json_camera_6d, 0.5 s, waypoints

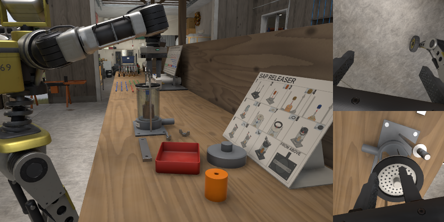R -53 -157 1070, 1 97 23, -76 16 -63, 34. L -789 -224 1367, 1 97 23, 70 16 -70, 110. Base. Camera 342, -1 -97 -23
{"right": {"position": [-0.053, -0.157, 1.070], "rotation": [0.646, 0.169, -0.745, -0.764, 0.156, -0.627], "gripper": 0.034}, "left": {"position": [-0.789, -0.224, 1.367], "rotation": [0.714, -0.165, 0.681, 0.701, 0.160, -0.695], "gripper": 0.110}, "base": [0.000, 0.000, 0.000]}

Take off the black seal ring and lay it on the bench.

{"right": {"position": [-0.121, -0.134, 1.067], "rotation": [0.645, 0.173, -0.744, -0.764, 0.156, -0.626], "gripper": 0.034}, "left": {"position": [-0.789, -0.225, 1.367], "rotation": [0.714, -0.166, 0.681, 0.700, 0.160, -0.696], "gripper": 0.110}, "base": [0.000, 0.000, 0.000]}
